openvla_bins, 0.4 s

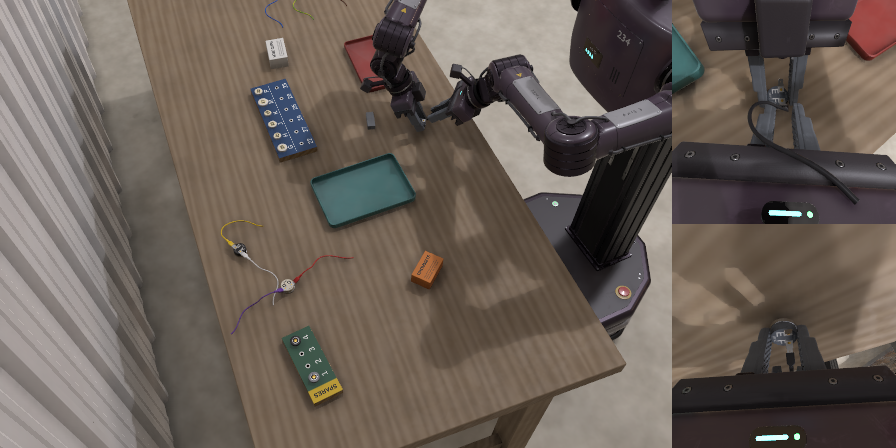R 212 -259 1801, 45 58 68, 20 -80 56, 28. L 246 -273 1773, -62 21 75, 35 -78 52, 18. Base. Camera 1380, -4 -56 -82

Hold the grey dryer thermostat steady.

128 132 134 133 117 123 0 128 130 135 122 136 88 41 128 128 128
